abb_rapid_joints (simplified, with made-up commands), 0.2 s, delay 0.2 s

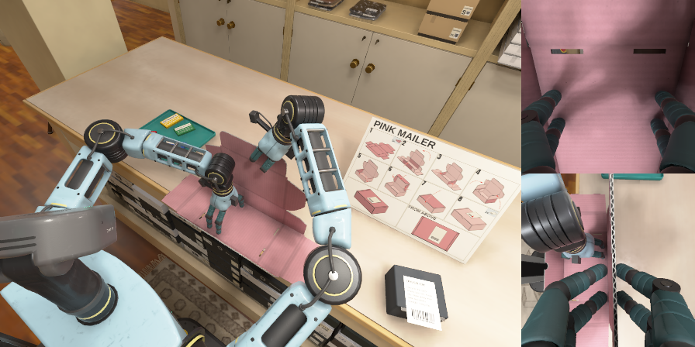R joints 115 21 -83 65 -59 94 -129, 518 -29 1158, 2 43 -90, 100 1 3, 6, tips 19 -8 131, 19 14 131, -19 15 131, -19 -9 131. L joints 108 26 -106 100 -75 80 71, 445 56 915, 0 0 -100, 100 1 0, 104, tips 18 60 131, 19 -60 131, -19 -61 131, -19 61 131. Torso joints 616. Base. Camera 78 -310 1701, 55 36 -75, 56 -83 2
T_ROB_R: MoveAbsJ [115.3,21.3,-82.8,64.5,-58.9,93.8,-128.7], v10, fine, tool0;
T_ROB_R: g_MoveTo 6.4;
T_ROB_R: Set_thumb [18.6,-8.2,130.7];
T_ROB_R: Set_index [18.6,14.4,131.2];
T_ROB_R: Set_middle [-18.6,15.4,131.4];
T_ROB_R: Set_ring [-18.6,-8.8,130.8];
T_ROB_L: MoveAbsJ [108.3,25.6,-105.9,100.1,-75.1,79.9,71.5], v10, fine, tool0;
T_ROB_L: g_MoveTo 104.4;
T_ROB_L: Set_thumb [18.4,60.2,131.0];
T_ROB_L: Set_index [18.6,-60.3,130.9];
T_ROB_L: Set_middle [-18.6,-60.7,130.9];
T_ROB_L: Set_ring [-18.6,60.6,130.8];
Set_torso [616.3];
Set_base [0.0,0.0,0.0];

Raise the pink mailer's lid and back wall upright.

T_ROB_R: MoveAbsJ [116.0,20.0,-83.2,63.8,-59.5,94.6,-128.5], v30, fine, tool0;
T_ROB_R: g_MoveTo 0.0;
T_ROB_R: Set_thumb [18.6,1.2,126.8];
T_ROB_R: Set_index [18.6,-0.4,125.1];
T_ROB_R: Set_middle [-18.6,-0.8,125.5];
T_ROB_R: Set_ring [-18.6,5.3,124.8];
T_ROB_L: MoveAbsJ [107.8,25.5,-106.4,100.1,-75.6,79.4,71.4], v20, fine, tool0;
T_ROB_L: g_MoveTo 101.2;
T_ROB_L: Set_thumb [18.4,58.4,130.9];
T_ROB_L: Set_index [18.6,-58.6,131.7];
T_ROB_L: Set_middle [-18.6,-54.8,132.7];
T_ROB_L: Set_ring [-18.6,56.5,132.8];
Set_base [0.0,-0.2,0.0];
